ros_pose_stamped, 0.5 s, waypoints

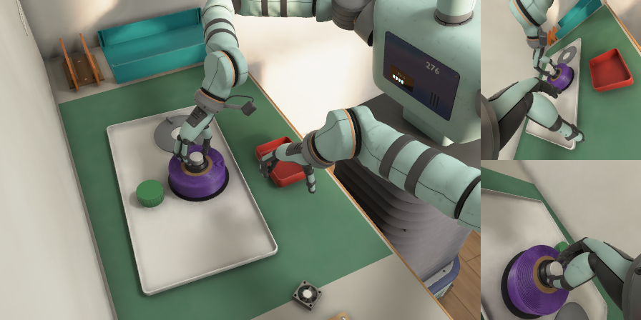R 565 -175 76, 2 0 -100, 99 12 2, 26, tips 13 19 104, 18 58 105, 3 57 105. L 461 21 124, 0 0 -100, -46 89 0, 80, tips 13 7 104, 18 -86 105, 4 -85 105. Base. Camera 823 448 761, -35 -59 -72, -85 53 -2
right_pose: {position: {x: 0.5649, y: -0.1748, z: 0.0761}, orientation: {x: 0.664, y: 0.748, z: 0.006, w: 0.006}}
right_gripper: {position: 0.0265}
right_thumb: {thumb_x: 0.0131, thumb_y: 0.0186, thumb_z: 0.1044}
right_index: {index_x: 0.0177, index_y: 0.0582, index_z: 0.1052}
right_middle: {middle_x: 0.0028, middle_y: 0.0572, middle_z: 0.1054}
left_pose: {position: {x: 0.4609, y: 0.0206, z: 0.1243}, orientation: {x: -0.239, y: 0.971, z: 0.000, w: 0.001}}
left_gripper: {position: 0.0799}
left_thumb: {thumb_x: 0.0130, thumb_y: 0.0069, thumb_z: 0.1043}
left_index: {index_x: 0.0178, index_y: -0.0858, index_z: 0.1054}
left_middle: {middle_x: 0.0038, middle_y: -0.0855, middle_z: 0.1052}
base: {forward: 0.0000, left: 0.0000, turn_left: 0.000}

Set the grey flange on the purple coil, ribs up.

right_pose: {position: {x: 0.5576, y: -0.1922, z: 0.1065}, orientation: {x: 0.664, y: 0.748, z: 0.006, w: 0.006}}
right_gripper: {position: 0.0301}
right_thumb: {thumb_x: 0.0130, thumb_y: 0.0183, thumb_z: 0.1043}
right_index: {index_x: 0.0168, index_y: 0.0599, index_z: 0.1052}
right_middle: {middle_x: 0.0029, middle_y: 0.0606, middle_z: 0.1054}
left_pose: {position: {x: 0.4608, y: 0.0207, z: 0.1244}, orientation: {x: -0.239, y: 0.971, z: -0.001, w: 0.001}}
left_gripper: {position: 0.0796}
left_thumb: {thumb_x: 0.0129, thumb_y: 0.0069, thumb_z: 0.1043}
left_index: {index_x: 0.0177, index_y: -0.0858, index_z: 0.1056}
left_middle: {middle_x: 0.0038, middle_y: -0.0853, middle_z: 0.1052}
base: {forward: 0.0000, left: 0.0001, turn_left: 0.000}
